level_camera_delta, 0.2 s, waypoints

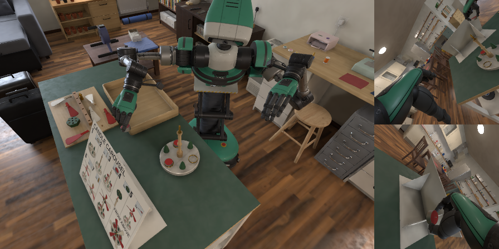R -229 592 524, -31 92 -23, -1 -25 -97, 20, tips 15 22 124, 15 70 125, 6 45 62, -10 42 56, -22 42 51. L 330 524 537, -9 90 -42, 70 35 62, 96, tips 15 12 123, 21 -106 124, 4 -106 125, -13 -107 122, -28 -104 102. Base. Camera 834, 2 74 67, 100 -2 0

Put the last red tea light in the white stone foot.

R549518465500492499485t500511498i501489497m500500500r500501500l500500500 L500501500500500500500i500500500m500500500
